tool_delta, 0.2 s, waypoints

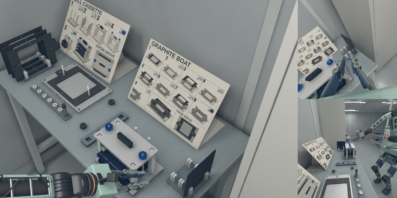R -20 939 588, 73 53 42, 36 22 -91, 20. Base. Camera 1135, 1 70 71, 100 -1 0

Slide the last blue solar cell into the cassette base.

R522516521506490484500 B500500500
